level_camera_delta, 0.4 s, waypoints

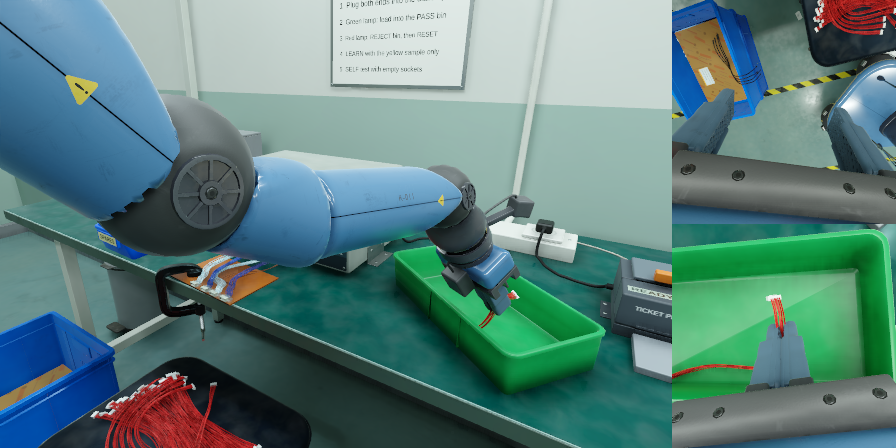R 241 317 514, 52 81 27, 45 1 -89, 4. L -556 159 552, 3 99 12, 52 9 -85, 94. Camera 1171, 0 35 94, 100 0 0

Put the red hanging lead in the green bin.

R500543495496500507497 L500500500
